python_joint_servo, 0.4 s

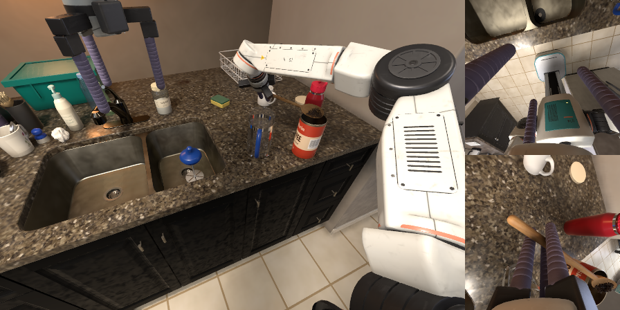R joints 125 40 49 75 52 91 -24, 789 -460 1087, 36 -53 -77, 35 -69 64, 20. L joints 156 7 47 74 16 -115 79, 545 15 1303, 0 0 -100, 0 -100 0, 116. Torso joints 703. Camera 133 -34 1467, 68 -29 -68, -39 -92 0
right.servo_j([2.183, 0.694, 0.851, 1.310, 0.915, 1.594, -0.426])
right.gripper.move(0.020)
left.servo_j([2.728, 0.120, 0.812, 1.283, 0.287, -2.008, 1.385])
left.gripper.move(0.116)
torso.move(0.703)

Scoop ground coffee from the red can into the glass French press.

right.servo_j([2.127, 0.668, 0.919, 1.110, 1.151, 1.684, -0.692])
right.gripper.move(0.000)
